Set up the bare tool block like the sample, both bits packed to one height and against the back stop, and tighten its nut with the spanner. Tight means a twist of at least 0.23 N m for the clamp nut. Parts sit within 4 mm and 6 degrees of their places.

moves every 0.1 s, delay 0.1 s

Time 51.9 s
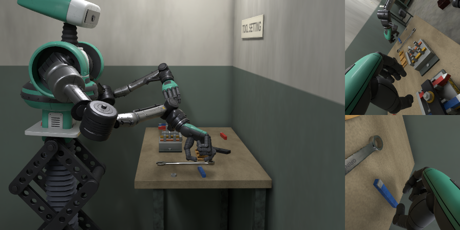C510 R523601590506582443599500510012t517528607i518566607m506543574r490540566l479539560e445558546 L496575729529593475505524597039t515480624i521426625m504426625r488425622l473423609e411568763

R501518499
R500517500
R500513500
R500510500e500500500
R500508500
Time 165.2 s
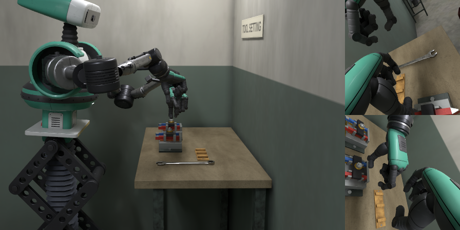C510 R503553640529596502544484589017t517524606i517570608m507543574r490540566l478539559e449522539 L500576658501598479476521595029t516484608i516424608m506456575r490460566l478462560e442566747

R512464481491485492500 L507505448504506499500t500496498i500501499m500500498r500500499l501499499
R512465480492485491500e495488498 L507509449504506499500i500502499m500500499r500501500
R513465479492486491500e494488496 L507513450504506499500t501497499i501505499r500501500
R513463479492486490500 L507517452504506498500m500500501r500500501
R513464479493485490500 L506524455504507498500t501497500
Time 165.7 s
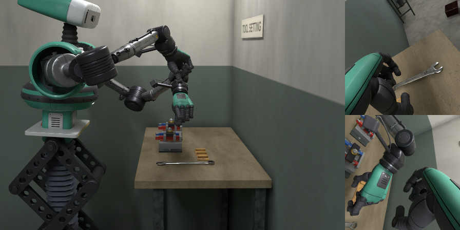C510 R510533629545589498517494598017t517524606i517570608m507543574r490540566l478539559e446516537 L504582631499599487487512598020t517478606i517429608m506456574r490460566l479461559e457565724

R513465479494486490500 L506529459504507498500i500501500
R511473481495489491500 L504534469503506499500t500500499i500503499m500500499r500500499
R509481485497491492500 L503535479502505499500t499500500i500501500m499500500r500500499
R505490492 L502529490502503499500t500499500i500502500m500500499
L501519496501502499500t500499501i500499501m500500501
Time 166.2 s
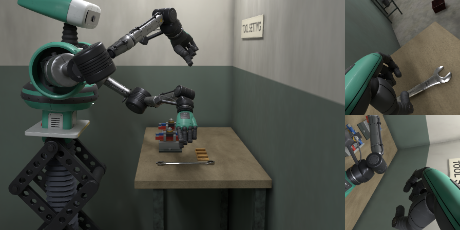C510 R516520620557582502497500600017t517524606i517570608m507543574r490540566l478539559e445515537 L506598616499600494498506600018t516476606i517431607m506456574r490460566l479461559e459565709

R500499501499500500500 L500509500500501499500i500499500
L500504501
hold
hold
L501509500
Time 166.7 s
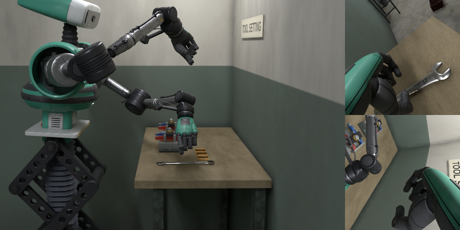C510 R516520621557582501497500600017t517524606i517570608m507543574r490540566l478539559e445514537 L506601616500600494499506600018t517476607i517430607m506456575r490460566l479461559e458566708

L503519501
L502521501
L501517501
L500512500
L500509500
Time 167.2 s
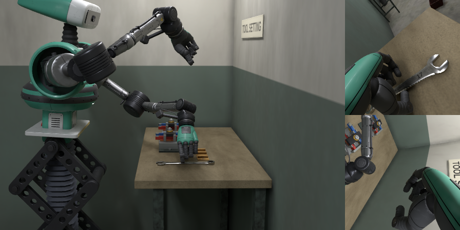C510 R516520621557582501497500600017t517524606i517570608m507543574r490540566l478539559e445514537 L507610616500600494499506600018t517476607i517430607m506456575r490460566l479461559e457568707

hold
L499501500
hold
L500500500
hold
L500502500t501501500
L500504500
R500500500
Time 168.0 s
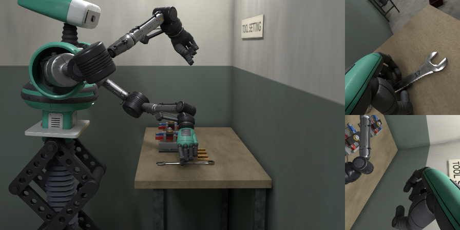C510 R516520621557582501497500600017t517524606i517570608m507543574r490540566l478539559e445514537 L507611616500600494499506600018t517476606i517430607m506456575r490460566l479461559e456569707

hold
hold
L500500499
L500499499500499500500
L500499499
hold
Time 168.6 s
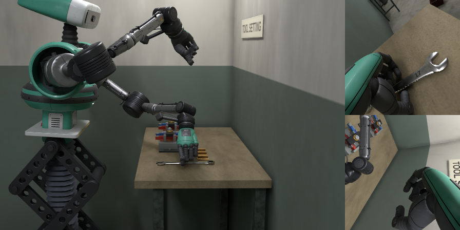C510 R516520621557582501497500600017t517524606i517570608m507543574r490540566l478539559e445515537 L508611616500600495498505600018t517477606i517430607m506456575r490460566l479461559e456569707

L499500500
hold
Lt500500501
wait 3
Lt500495500i500505500
hold
hold
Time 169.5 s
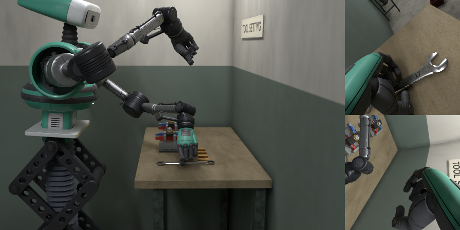C510 R516520621557582501497500600017t517524606i517570608m507543574r490540566l478539559e445514537 L507611616501600495498505600015t517474607i517432608m506456575r490460566l479461559e456569707

Li500505500
Lt500498500
Li501505500
Lt501497500i501505500
Lt501497500i501505500
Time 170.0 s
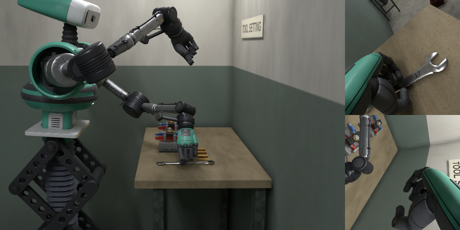C510 R516520621557582501497500600017t517524606i517570608m507543574r490540566l478539559e445514537 L507611616501600494498506600008t517470607i518439608m506456574r490460566l479461559e456569707

Lt500498500i500501500
Lt500498498i500503498m500500499
Lt501494497i501506496m500500497r500500497l500500498
Lt501492496i502509495
Lm500500497r500500497l501500497
Lt500492497i501510496m500500497r500500497
Lt500495498i501508497m500500497r500500497l501500498
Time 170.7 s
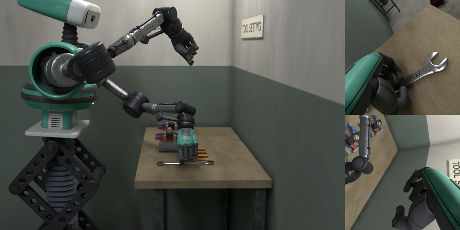C510 R516520621557582501497500600017t517524606i517570608m507543574r490540566l478539559e445514537 L507611616500600494498506600004t518468606i519440608m506456571r490460563l479460556e456569707

Lt500498499i501505498m500500497r500500497l500500498
Lm500500497r500499499
hold
Lm500500501l500499500
hold
hold
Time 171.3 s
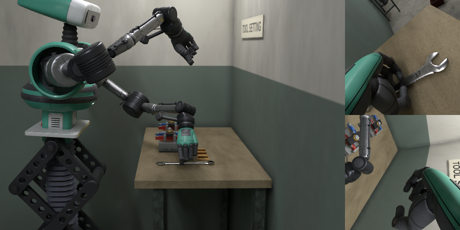C510 R516520621557582501497500600017t517524606i517570608m507543574r490540566l478539559e445514537 L507611616501600494498506600004t518467606i519440608m506456568r490459560l479460554e456569707

hold
L500500500
L500499500
L500497500
L500495500
L500489501500499500500
L500482502500497500500
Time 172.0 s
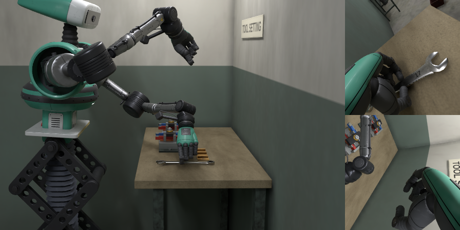C510 R516520621557582501497500600017t517524606i517570608m507543574r490540566l478539559e445514537 L507609616500600494498506600004t518467606i519440608m506456568r490459560l479459554e457568707

L501473505500495500500e505492510
L501465511500493500500e505490516
L502462519500492500500
L502464527500491500500
L502469532500491501500
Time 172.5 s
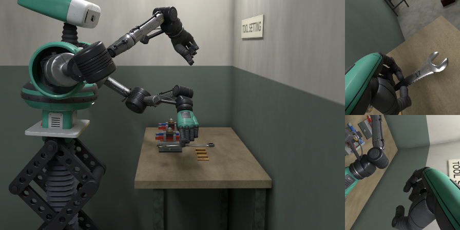C510 R516520621557582501497500600017t517524606i517570608m507543574r490540566l478539559e445514537 L508592624502600494485506599004t518468606i519440608m506456568r490459560l479459554e458564716

L503473536500491501500
L504477539500491500500
L504481541500491500500
L504485543500491501500
L504488544500491501500
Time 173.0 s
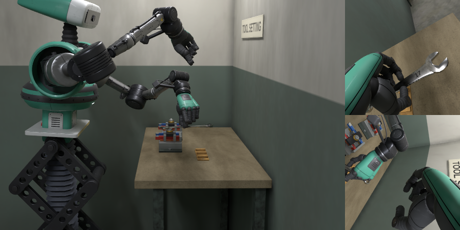C510 R516520621557582501497500600017t517524606i517570608m507543574r490540566l478539559e445514537 L510580645502600494468506595004t518468606i519440608m506456568r490459560l479459554e454563733

L504491544500491500500
L504493544501491500500
L504496545501491501500
L504498545500491501500
L504501545500491500500
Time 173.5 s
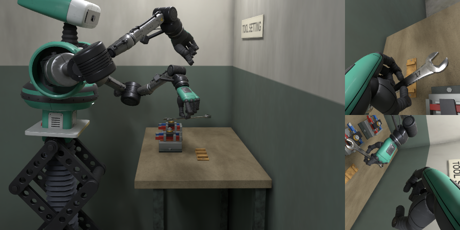C510 R516520621557582501497500600017t517524606i517570608m507543574r490540566l478539559e445514537 L511577669503600495452506588004t518468606i519440608m506456568r490459560l479459554e445561748

L504504545500491500500
L504507545500492500500
L504511544500491500500
L504516540501491500500
L503521534501492500500t499499499i500506496r500500501l500501501
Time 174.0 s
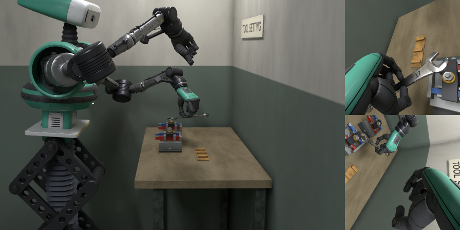C510 R516520621557582501497500600017t517524606i517570608m507543574r490540566l478539559e445514537 L513582693504600495438506579004t518468606i519440608m506456568r490459560l479459554e432559761

L502522524500494500500e484497512
L501518513500496500500
L500512505
L500504501501499500500t500496498
Li501506497m500500499r499499499l501499499
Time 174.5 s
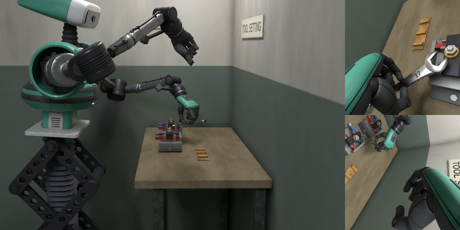C510 R516520621557582501497500600017t517524606i517570608m507543574r490540566l478539559e445514537 L514591700504600496433506574005t518468607i518441607m506456568r490459561l478460555e427559764

L500499499
Lt500494497i501508497m500500498r500499498l500499498
L499499498501500501500t500492496r500499498
L498499495505501504500i501507497m500499498r500499498
L497499494507501505500t501490494m500499498r500499498l500500499
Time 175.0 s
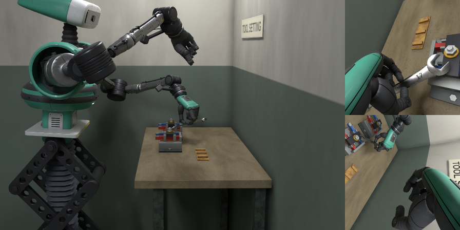C510 R516520621557582501497500600017t517524606i517570608m507543574r490540566l478539559e445514537 L513591699501600499433502575004t517469608i519443607m506456566r490458559l478459553e429559763

L498499494507501505500i501508497m500499498l500499498
L498501495505501504500
L499503498
L499503500t501489493m500500499r500500499
L499501500
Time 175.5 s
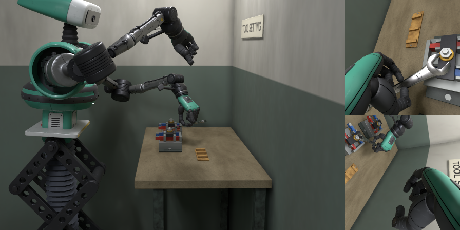C510 R516520621557582501497500600017t517524606i517570608m507543574r490540566l478539559e445514537 L512592697496600506435493575004t517468608i519443607m506455564r490457557l478458551e433559760

hold
hold
hold
L500499500504498503500
L500499500508497506500
L501498499510497509500
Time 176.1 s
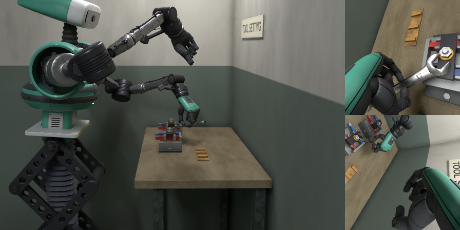C510 R516520621557582501497500600017t517524606i517570608m507543574r490540566l478539559e445514537 L512592697491599511433486573004t517468608i519443607m506455563r490457557l478458551e436559759

L501499499511496510500
L500499499509496508500
L500498499507497506500
L500498500
hold
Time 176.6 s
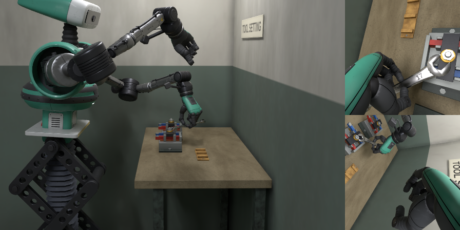C510 R516520621557582501497500600017t517524606i517570608m507543574r490540566l478539559e445514537 L512591697477594524433467566004t517468608i519443607m506455563r490457557l478458551e444557753

hold
hold
L500501499
L501503499t501489492i501507497m500500499r499499499
hold
